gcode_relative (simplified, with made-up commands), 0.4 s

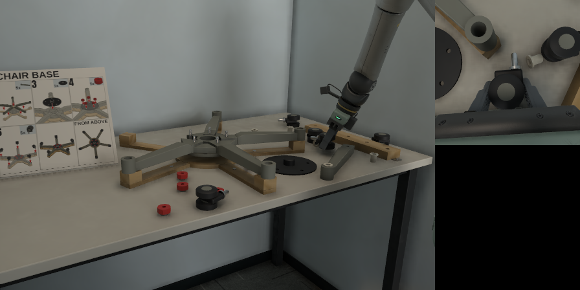R 512 -279 34, 40 4 -91, 10 -100 0, 51. Camera 75 974 427, 54 -79 -30, -82 -57 1

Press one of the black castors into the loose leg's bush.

G91 G1 X-18.9 Y45.9 Z24.0 A-1.4 B18.2 C-0.2 S41.4
